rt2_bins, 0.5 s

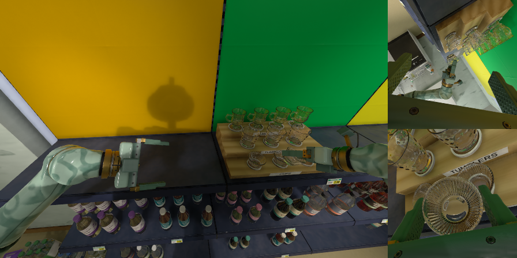R 408 -405 125, 70 29 -65, 5 -93 -37, 72. L 359 74 176, 29 -86 -43, 72 -10 69, 110. Base. Camera 99 -6 499, 80 -5 -60, -6 -100 0

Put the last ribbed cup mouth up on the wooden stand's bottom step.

0 140 39 112 64 141 126 105 128 128 128 128 128 128 0 128 128 128
